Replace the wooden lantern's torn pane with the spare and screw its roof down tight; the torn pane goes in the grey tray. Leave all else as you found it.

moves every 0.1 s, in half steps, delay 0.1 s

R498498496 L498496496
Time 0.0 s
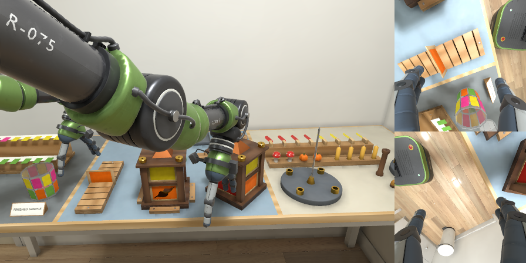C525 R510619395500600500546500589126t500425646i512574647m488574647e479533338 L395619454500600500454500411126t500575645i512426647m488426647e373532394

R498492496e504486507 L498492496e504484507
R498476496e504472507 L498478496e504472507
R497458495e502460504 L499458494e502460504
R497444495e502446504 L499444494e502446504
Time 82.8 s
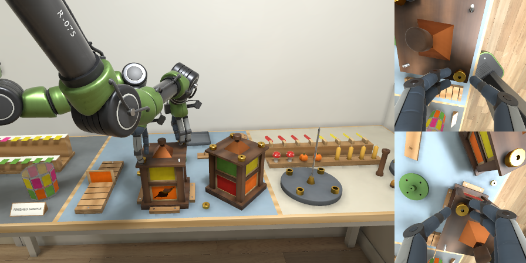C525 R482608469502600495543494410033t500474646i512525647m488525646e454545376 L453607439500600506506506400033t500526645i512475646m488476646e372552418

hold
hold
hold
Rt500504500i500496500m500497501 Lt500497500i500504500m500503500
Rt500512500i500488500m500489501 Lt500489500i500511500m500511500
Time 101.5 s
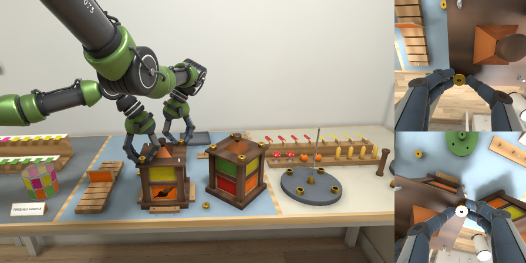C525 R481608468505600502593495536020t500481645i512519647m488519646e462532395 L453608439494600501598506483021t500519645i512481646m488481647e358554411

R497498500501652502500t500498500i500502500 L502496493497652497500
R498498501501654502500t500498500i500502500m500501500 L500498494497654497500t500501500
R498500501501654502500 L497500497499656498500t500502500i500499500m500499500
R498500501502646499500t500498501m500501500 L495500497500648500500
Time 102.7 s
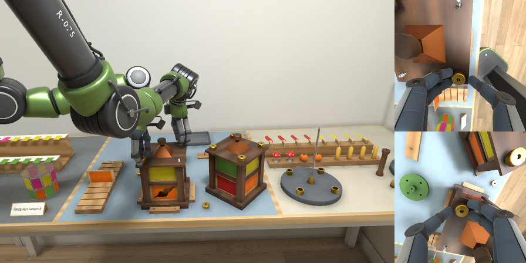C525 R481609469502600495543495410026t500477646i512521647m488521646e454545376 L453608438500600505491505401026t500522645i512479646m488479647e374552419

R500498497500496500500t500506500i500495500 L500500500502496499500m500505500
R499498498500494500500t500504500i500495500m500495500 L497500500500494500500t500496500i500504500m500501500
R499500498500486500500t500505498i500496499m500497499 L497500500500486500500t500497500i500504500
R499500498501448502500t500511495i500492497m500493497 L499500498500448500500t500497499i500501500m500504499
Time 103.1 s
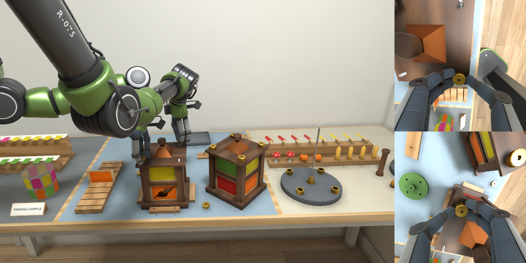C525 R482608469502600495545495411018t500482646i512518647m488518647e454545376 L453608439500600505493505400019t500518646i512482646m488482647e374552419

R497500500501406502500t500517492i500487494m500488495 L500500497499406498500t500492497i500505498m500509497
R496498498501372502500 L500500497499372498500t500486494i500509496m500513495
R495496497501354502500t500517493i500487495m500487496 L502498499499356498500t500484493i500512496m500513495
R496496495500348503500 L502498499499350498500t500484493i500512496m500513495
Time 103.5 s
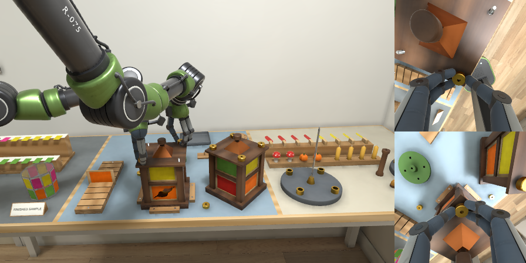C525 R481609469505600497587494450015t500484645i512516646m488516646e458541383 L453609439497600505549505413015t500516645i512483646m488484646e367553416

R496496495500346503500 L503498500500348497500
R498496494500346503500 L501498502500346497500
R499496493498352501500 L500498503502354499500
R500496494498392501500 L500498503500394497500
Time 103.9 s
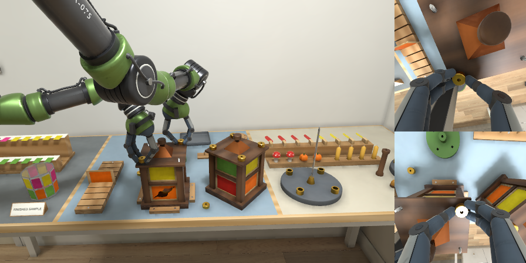C525 R481609468505600502595494530014t500484645i512516646m488516646e462533394 L453609439494600501597506477015t500516645i512484646m488485646e358554412

R499496496498436501500 L500498500502438496500
hold
hold
hold
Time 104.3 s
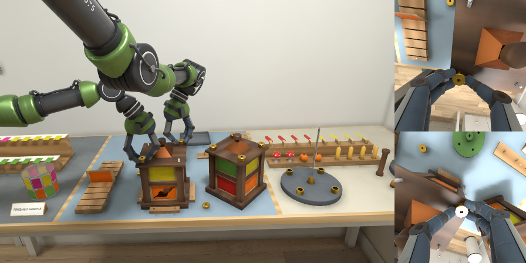C525 R481609468504600503584495555015t500484645i512516646m488516646e462530398 L453609439495600500600505504015t500516645i512484646m488484646e356554411

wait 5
R499496498
hold
hold
R500494497500502500500t500508497i500493498m500493498 L500498500500502500500t500492497i500506498m500506498
R500494497500512500500t500501500i500499500m500499500 L500496500500512500500t500499500i500501500m500501500
R497492497500550500500t500499500i500501500m500501500 L499496498498552501500t500502500i500499500m500499500
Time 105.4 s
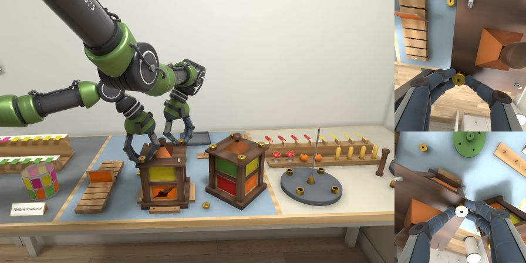C525 R481609468504600503583495555015t500484645i512516646m488516646e462530398 L453608439495600500600505504015t500516645i512483646m488484646e356554411

R497492497500594500500t500498500i500503500m500503500 L500494497500594500500t500503500i500498500m500498500
R496494498501630502500t500497499i500504499m500504499 L502496496499630498500t500503500i500497500m500496500
R496496501501646502500 L502496493497646497500
R496498501501652502500i500502500m500502500 L502496493497654497500
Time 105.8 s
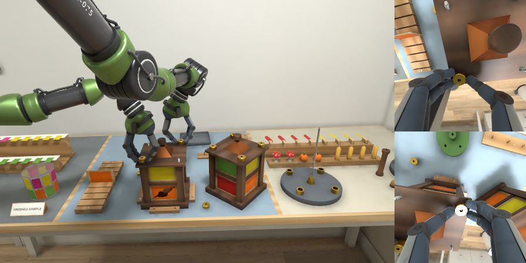C525 R481608468506600501598494519021t500481645i512519646m488519646e462534393 L453608439494600502594506466022t500520645i512481646m488481646e359554412

R496498501501654502500t500498500m500502500 L499498493497656497500t500501500i500499500m500498500
R498500501501656502500t500498501i500501501 L496500495499656498500t500502500i500499500
R500500500501648502500t500498501 L495500497500648500500i500499500
R500500500503608500500i500501500 L495500497498608501500i500499500
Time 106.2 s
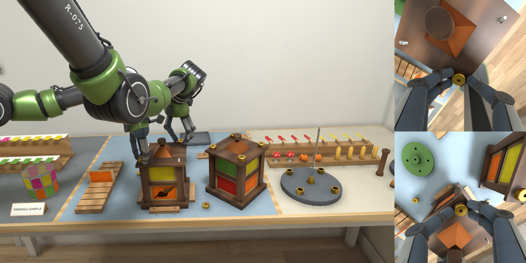C525 R481608468505600496580494440026t500478645i512521646m488522646e458542381 L453608439498600505537506407025t500521645i512479646m488479647e368553416

R498498501503562500500 L497498497498562501500t500501500i500499500
hold
hold
hold
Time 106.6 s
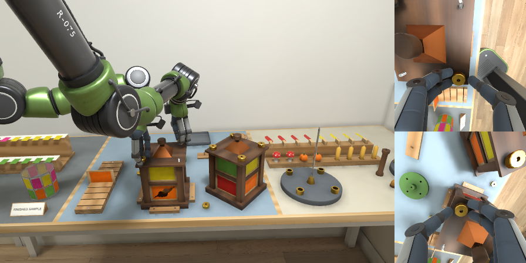C525 R482608469502600495544495410028t500477645i512522646m488522646e454545376 L453608439500600505492505400028t500523645i512478646m488478647e374552419

hold
Rt500504500i500496500m500497500 Lt500497500i500504500m500504500
R499500498500498500500t500505500i500495500m500496500 L499500498500498500500t500496500i500505500m500505500
R499502498500496500500t500505500 L497500500500496500500t500496500m500505500
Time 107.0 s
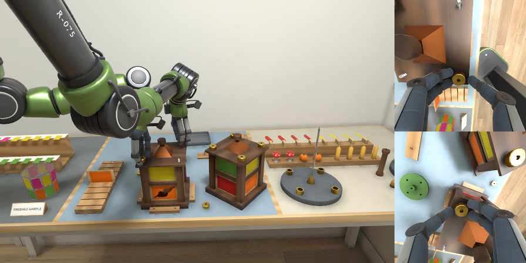C525 R482608469502600495543495410024t500479645i512521646m488521646e454546376 L453608439500600505490505401025t500522645i512480647m488480647e375552419

R499502498500494500500t500504500i500495500m500496500 L496500498500494500500t500496500i500505500m500502500
R499502498500486500500t500501500m500496500 L496500498500486500500t500496500m500499500
R499500498500448500500t500503499i500498499m500499500 L497500497500448500500t500497499i500503499m500504499
R496500498501406502500t500510496i500493497m500494498 L499500496499406498500t500491496i500508497m500510497
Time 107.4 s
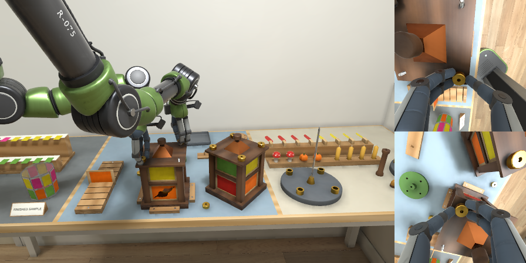C525 R482608469503600495552495414018t500482646i512517647m488518646e455545377 L453608439500600505500505400018t500518645i512483647m488482647e373552418

R496498498501372502500t500516493i500489495m500490496 L500500497499372498500t500485493i500514495m500515495
R495498497500356503500t500518492i500488495m500488495 L503498497499356498500t500485493i500514494m500513495
R496496495500350503500i500488496m500488496 L502498499499348498500t500485494i500515494m500513495
R496496495500346503500 L502498499499346498500
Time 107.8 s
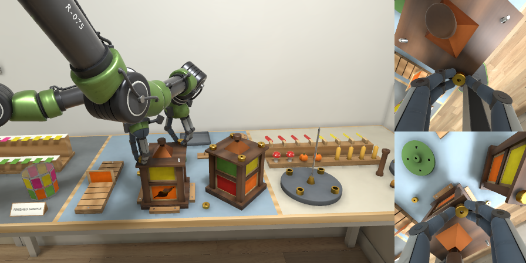C525 R481609469505600498591494460015t500484644i512516645m488517646e459541383 L453609439496600505557506418015t500516644i512484646m488484646e367553416

R498496494500346503500 L501498502500346497500i500514495
R499496493498354501500 L501498502502354499500
R499496493498392501500 L501498502502392499500
hold
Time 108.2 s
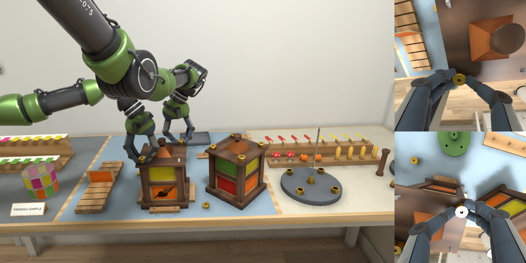C525 R481609468505600503589494545015t500484644i512516646m488517646e462531397 L453609439493600500599507492015t500517644i512484646m488485646e358554411

L500498500500472497500
Lt500487495i500512496m500510497
L500498497502496499500t500489496i500509496m500508497
hold
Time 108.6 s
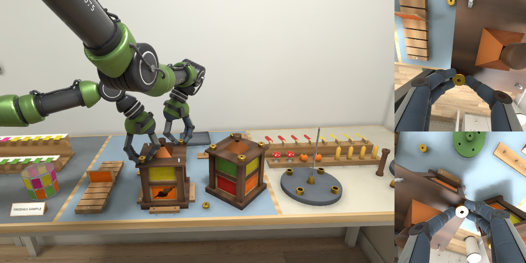C525 R481609468504600503584495555015t500484644i512516646m488517646e462530398 L453608439494600499600506504015t500517644i512484646m488484646e357554411

hold
Lt500490496i500510497
Rt500512496i500491497m500491497 L499498498t500492497i500508498m500507498
R500496497500502500500t500504499i500497499m500497499 L500498500500502500500t500497499i500503499m500502499
R500496497500512500500t500499500i500501500m500501500 L500496500500512500500t500501500i500499500m500499500
R500494497501550502500t500498500i500502500m500502500 L500496497500552500500t500502500i500498500m500498500
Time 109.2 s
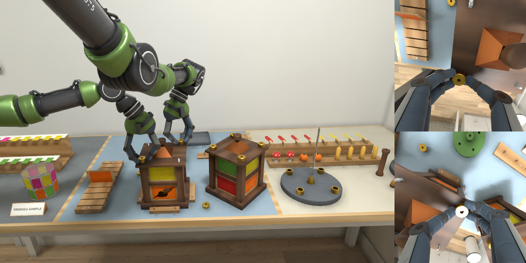C525 R481609468505600502584495555016t500484645i512516646m488517646e462530398 L453608439495600500600505504016t500517644i512484646m488484646e357554411

R497494497501594502500t500497500i500503500m500503500 L500494497500594497500t500503500i500497500m500497500
R496494498500628503500i500503500m500503500 L500494494499630498500t500503500m500497500
R496496501500646503500t500499499m500502500 L502496493497646497500
R496496501501652502500t500498500i500502500 L502496493497654497500
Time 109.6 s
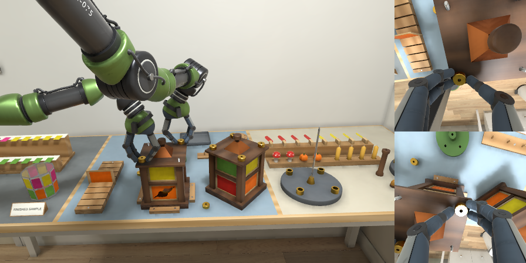C525 R481608468505600501598495518022t500480645i512519646m488520646e462534393 L453608439494600502594506466023t500520645i512480647m488481647e359554412

R497498500501654502500t500498500 L500498494497656497500i500498500m500498500
R498500501500654500500t500498500m500501500 L496500495499656498500t500501501
R501502502500648500500t500498500i500501500 L495500497500648500500t500502501
R500500503502608499500 L495500497498608501500
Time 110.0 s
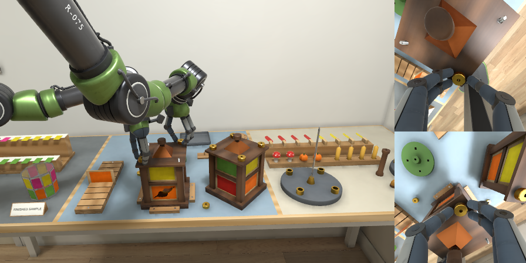C525 R482608468504600496580494440025t500479645i512521646m488521646e458542381 L453608439498600505537506407026t500522645i512479647m488479647e368553417

R498498501503562500500 L497500497498562501500
L497500497
hold
hold
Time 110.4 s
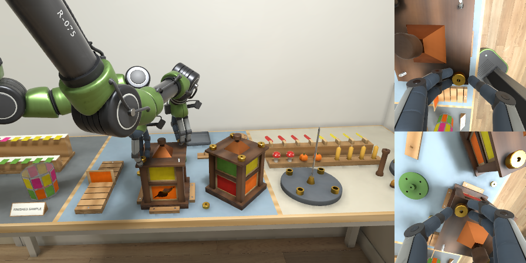C525 R482608469502600495544495411027t500477645i512522646m488522646e455545376 L453608439500600505492505401028t500523646i512478647m488478647e374552419

L499498498
Rt500502500i500496500m500497500 Lt500496500i500504500m500504500
R497500500500498500500t500503500m500496500 L497498500500498500500t500495500i500505500m500505500
R497500500500496500500i500495500m500496500 L497498500500496500500t500495500i500505500m500505500
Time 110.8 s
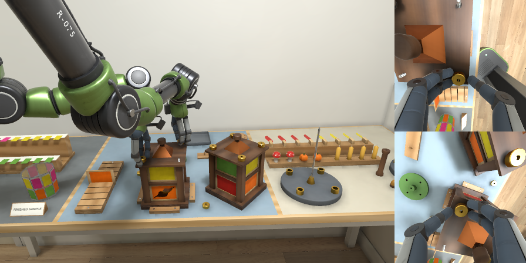C525 R482608469502600495544495410024t500479645i512519646m488520646e454545376 L453608439500600505491505401022t500520646i512481647m488481647e375552419

R497500500500494500500t500503501i500495500m500496500 L497500500500494500500i500502500m500502500
R497500500502486499500t500503501m500496500 L497500497500486500500t500496499i500503499m500503499
R497498500501448502500t500504500i500501500m500501500 L497500497499448498500t500490496i500508497m500508497
R496498498501406502500t500503499i500496499m500498499 L500500497499406498500t500484493i500513495m500513495
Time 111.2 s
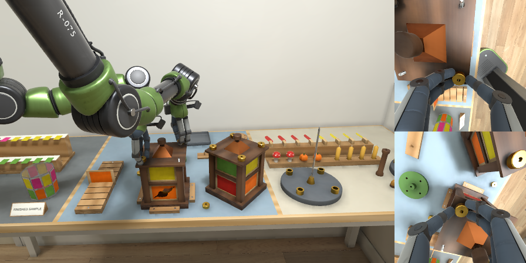C525 R482608469503600496548495412019t500482646i512517647m488518647e455545376 L453608439500600505496505400018t500517645i512482647m488482647e374552419

R494498500501372502500t500509496i500491497m500492497 L500498497499372498500t500485493i500513495m500513495
R495498497501356502500t500511495i500489496m500490497 L502498499499356498500t500485493i500515495m500514495
R495496497501350502500t500511495i500490496m500490497 L502496499499348498500
R493496495500348503500t500512495i500489496m500489496 L503496500499346498500i500514495
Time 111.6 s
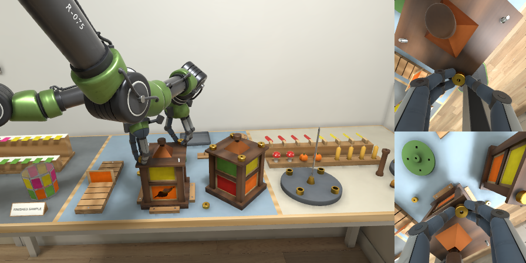C525 R481609469506600499595494470015t500483644i512515646m488517646e460539386 L453608439496600504566506425015t500516644i512484646m488484646e364554415

R496496495500346503500t500514494i500488496m500488496 L501498502502346499500
R498496494498354501500t500515494 L500498503502354499500
R498494494498392501500 L500498503502392496500
Lt500484493m500511496
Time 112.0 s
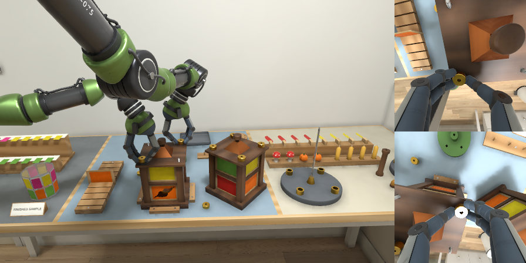C525 R481609468505600503592494539015t500483644i512515646m488516646e462533395 L453608439493600501599507485015t500517644i512484646m488485646e359554412

hold
L500498500502490499500
hold
Rt500514494i500487495m500487495
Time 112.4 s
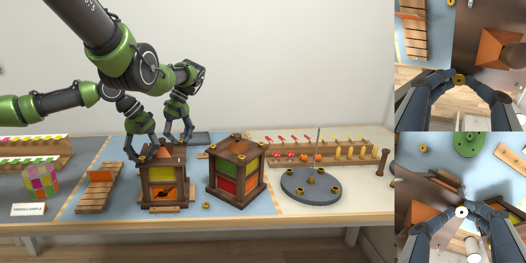C525 R481609468504600503583495555015t500484644i512515646m488517646e462530398 L453608439495600500600505504015t500516644i512484646m488485646e356554411

hold
Rt500510496i500490497m500490497 Lt500488496i500510497m500509497
R499496496500502500500t500504499i500497499m500497499 L500496500500502500500t500496499i500503499m500503499
R499496496500512500500t500499500i500501500m500501500 L500496500500512500500t500501500i500499500m500499500
R497494497500550500500t500498500i500502500m500502500 L499496498500552500500t500502500i500498500m500498500
R496494498500594500500t500497500i500503500m500503500 L500494497499596498500t500503500i500497500m500497500
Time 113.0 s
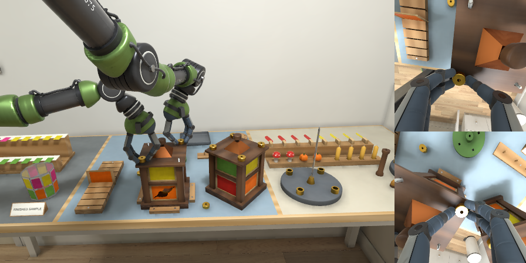C525 R481608468504600503584495554017t500483645i512517647m488518646e462530398 L453608439495600500600505503017t500517645i512483646m488483646e356554411

R496496498500628503500t500497500 L502494496499630498500m500497500
R496496501500646503500i500502500 L502496493497646497500
R497496500501652502500i500503500m500501500 L502496493497654497500t500501500
R497498500501654502500t500498500m500501500 L499498493497656497500i500498500m500499500
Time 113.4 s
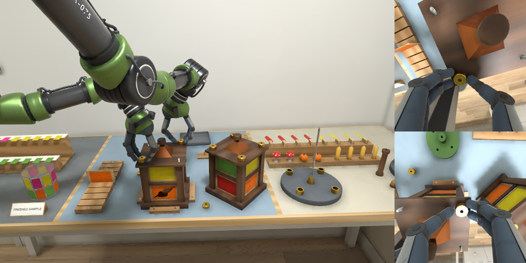C525 R481608468505600500600495499023t500479645i512519647m488521647e461536390 L453608439495600503585506447023t500520645i512480646m488480646e361554413

R498500501501656502500m500501500 L498498494499656498500t500501500m500498500
R500502503502648499500t500498501m500501500 L495500497500648500500t500502500
R500500503502608499500 L495500497500608500500i500499500
R498498501503562500500 L496500498498562501500
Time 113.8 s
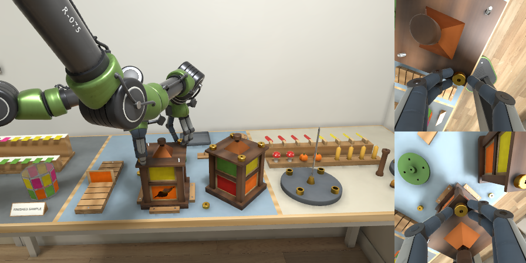C525 R481608469504600495566494425027t500477645i512522647m488522647e456544379 L453608439499600506517506402026t500522645i512479647m488478646e371553418

Lt500501501
hold
hold
hold
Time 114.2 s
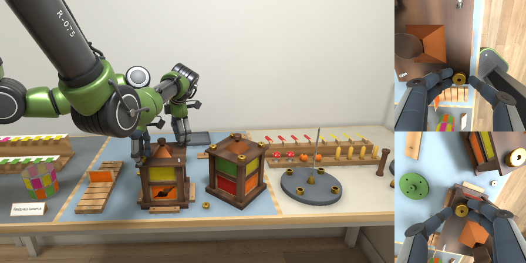C525 R481608469502600495543495410028t500477646i512522647m488522647e454545376 L453608439500600505491505401028t500523646i512478647m488478646e374552419

Rt500505500i500495500m500496500 Lt500495500i500504500m500504500
R499498498500498500500i500494500m500495500 L499498498500498500500t500494500i500505500m500505500
R499500498500496500500t500506500i500494500m500495500 L499498498500496500500t500494500i500505500
R499500498500494500500t500502500i500499500m500498500 L497500497500494500500t500496500i500505500m500505500
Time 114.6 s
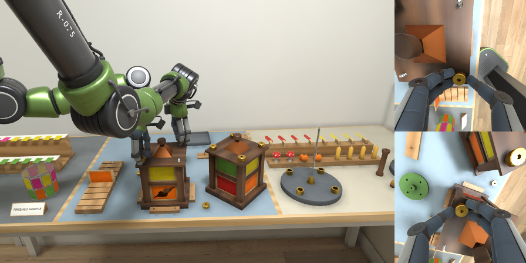C525 R481608469502600495544495410020t500481646i512518647m488519647e454545376 L453608439500600505491505401020t500519646i512481647m488481647e375552419

R497500500500486500500t500504498i500496498m500497499 L497500497500486500500t500495498i500503499m500503499
R497500500500448500500t500510495i500491496m500492497 L499500496499448498500t500489495i500508497m500508497
R496498498501406502500t500514494i500487495m500489496 L500500497499406498500t500483492i500513495m500513495
R496496498501372502500 L502498496499372498500i500513495m500513495
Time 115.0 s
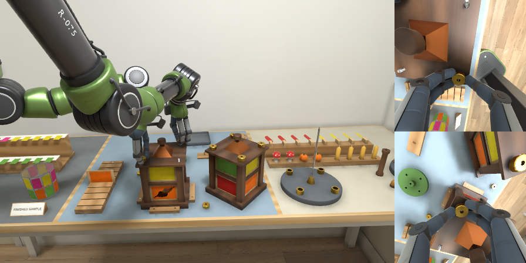C525 R481609469503600495557495418016t500484644i512517646m488517646e455545377 L453608439499600505506505400016t500516645i512483646m488483646e373552418

R495496497501356502500t500514495i500487496m500489496 L502498499499356498500t500484493i500514495m500514495
R495496497501348502500t500515493i500486495m500488495 L502496499499348498500
R495496497500346503500i500487495 L503498500499346498500
R496496495500346503500t500515494m500488496 L501498502502346499500
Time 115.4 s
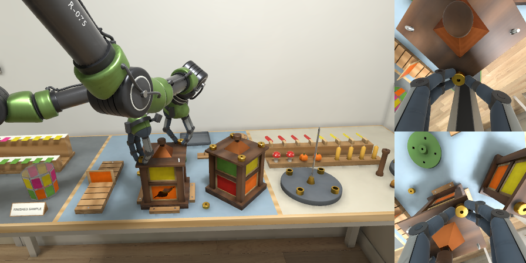C525 R481609468506600499598494480015t500484644i512516646m488516646e460539386 L453608439495600504573506432015t500515644i512484646m488484646e364554415

R498496494498354501500 L500498503502354499500
R499496496498392501500 L498498501502392496500
hold
R497496497 L499498498
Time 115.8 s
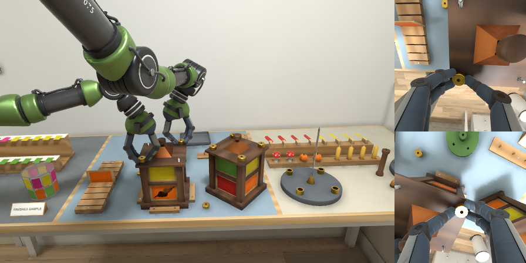C525 R481609468505600503587494549015t500484644i512516646m488516646e462531396 L453608439494600500600506497015t500516645i512484646m488484646e358554411

hold
Rt500513495i500489496m500490496
Rt500510496i500491497m500492497
Rt500507498i500493498m500494498 Lt500488495i500510496m500510496
R497496497500502500500t500503499i500497499m500498499 L499498498500502500500t500496499i500504499m500503499
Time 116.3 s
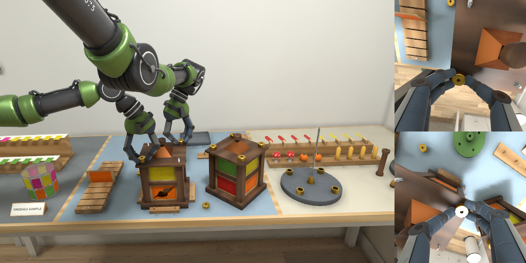C525 R481609468505600503583495555015t500484644i512516646m488517646e462530398 L453608439495600500600505504015t500516645i512484646m488484646e356554411

R497494497500512500500t500499500i500500499m500501500 L499496498500512500500t500501500i500499500m500499500
R497494497501550502500t500498500i500502500m500502500 L499496498500550500500t500502500i500498500m500498500
R497492497501594502500t500497500i500502500m500502500 L500494497499594498500t500503500i500497500m500497500
R496494498500628503500t500497500i500502500m500502500 L500494494499628498500t500503500i500497500m500497500
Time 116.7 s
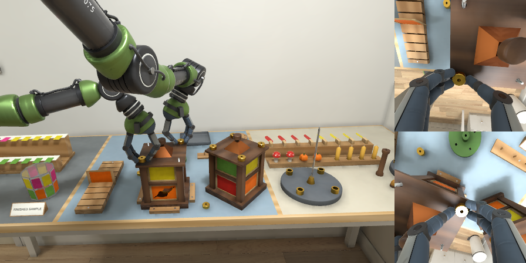C525 R481608468505600502590495543020t500482645i512518646m488519646e462531397 L453608439495600501599505490020t500519645i512482646m488482646e357554411

R497496500500646503500i500502500 L502496493499646498500i500497500
R497498503501652502500 L502496493497654497500
R497498503501654502500i500502500m500501500 L500498494497656497500t500501500m500499500
R498500501501654502500t500499500m500501500 L497500497499656498500t500501500i500499500m500499500
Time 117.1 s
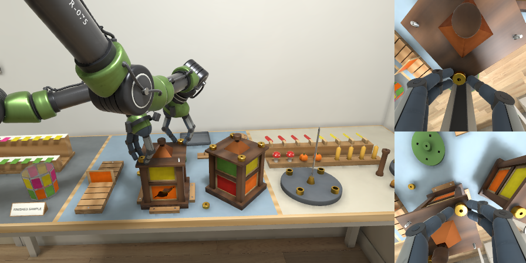C525 R481608468505600498594494468024t500479645i512520646m488520646e460538387 L453608439496600504564506424025t500521645i512479647m488479646e363554414

R500500500500646500500t500498501m500501500 L495500497500648500500t500502500m500499500
R498500501502608499500i500501500m500501500 L495500497498608501500m500499500
R498498501503562500500 L496498495498562501500
Rt500499500
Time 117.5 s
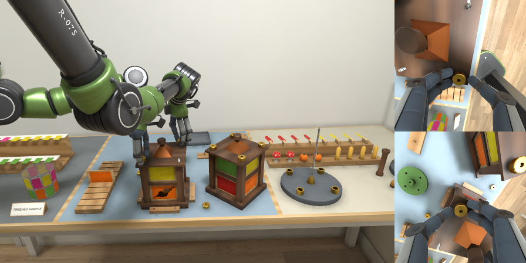C525 R481608469503600495550494413027t500477645i512522647m488522646e455545377 L453608439500600505497505400028t500523645i512478647m488478646e373552418

hold
hold
hold
Rt500504500i500496500m500496500 Lt500497500i500504500m500504500
R499500498500498500500t500505500i500495500 L497500500500498500500t500496500i500505500
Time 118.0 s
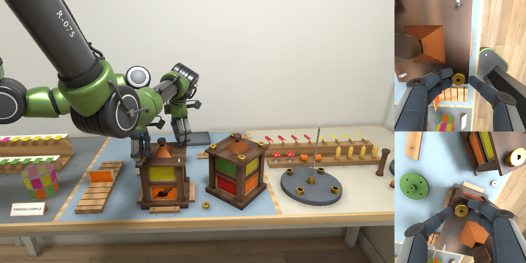C525 R481608469502600496544495410028t500477645i512522647m488522646e454545376 L453608439500600505490505401028t500523645i512478647m488478646e374552419

R499500498499496498500t500505500i500495500m500495500 L497500500500496500500t500496500i500505500m500504500
R499500498500494500500t500505500i500495500m500495500 L497500500500494500500t500496500i500505500m500505500
R499500498500486500500t500504499i500497499m500498499 L499500498500484500500t500498500i500501500m500501500
R497498500501448502500t500510496i500492497m500493497 L499500498500448500500t500497499i500504499m500503499
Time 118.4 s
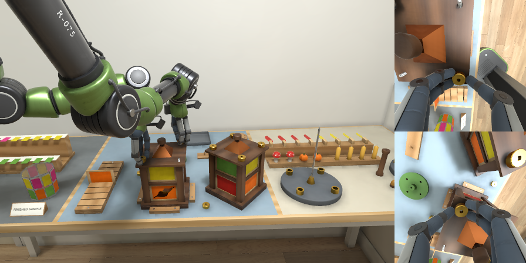C525 R481608469503600495545495411019t500482646i512518647m488518647e454545376 L453608439500600505492505400020t500519645i512482647m488482647e374552419

R496498498501406502500t500515493i500487495m500488495 L499500496499406498500t500492497i500507497m500507497
R496498498501372502500t500516493i500487495m500488496 L500500497499372498500t500487495i500511496m500511496
R495496497501356502500t500516493i500486495m500487496 L502498496499356498500t500486494i500512496m500512496
R495496497501350502500i500487495 L502498499499348498500t500486493i500513495m500512495
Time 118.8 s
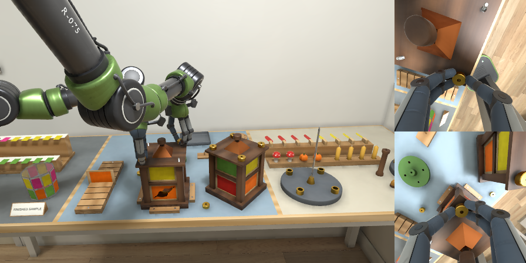C525 R481609469504600497576495435015t500484644i512516646m488516646e457543380 L453608439498600505531505405016t500517644i512484646m488483646e369553417

R496496495500348503500 L502498499499346498500t500486494m500511496
R498496494498346501500 L501498502500346497500
R499496493498354501500 L501498502502354499500
R500496494498392501500 L501498502500392497500
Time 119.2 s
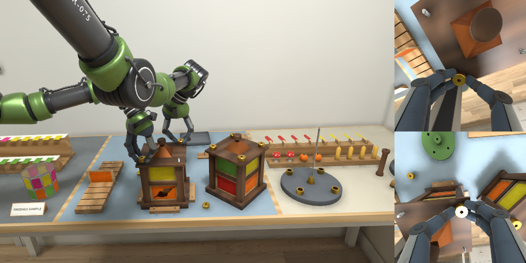C525 R481609468506600501599494511015t500484644i512516646m488516646e461535392 L453608439494600502591506458015t500516644i512485646m488484646e360554413

R499496496
hold
L500498497502490499500t500488496i500509497m500509497
Lt500491497i500507498m500507498
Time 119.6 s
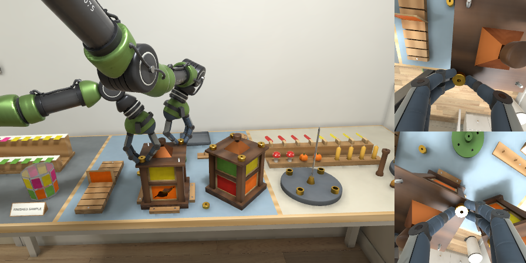C525 R481608468504600503584495554015t500484644i512516646m488516646e462530398 L453608439495600499600505503015t500516644i512485646m488484646e357554411

Rt500511496i500491497m500491497
Rt500510496 L499498498i500508497
Rt500508497i500493498m500493498 Lt500493498i500506498m500506498
R497496497500502500500t500503499i500497499m500498499 L499498498502502499500t500498499i500502499m500502499
R497496497500512500500t500499500i500501500m500501500 L500496500502512499500t500501500i500499500m500499500
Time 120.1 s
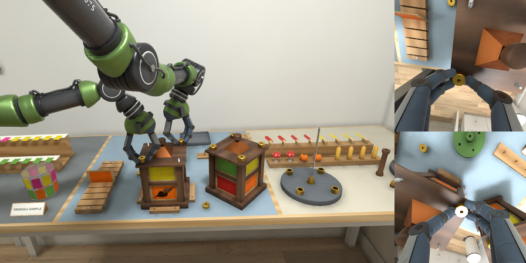C525 R481608468504600503583495555016t500483645i512516646m488516646e462530398 L453608439495600500600505504016t500517644i512484646m488484646e356554411

R497494497500550500500t500498500i500502500m500502500 L500496497502552499500t500502500i500498500m500498500
R497494497500594500500t500497500i500503500m500502500 L500494497499596498500t500503500i500497500m500497500
R496496498501628502500t500497500m500503500 L500494494499630498500
R496496501501646502500 L502496493499646498500i500498500
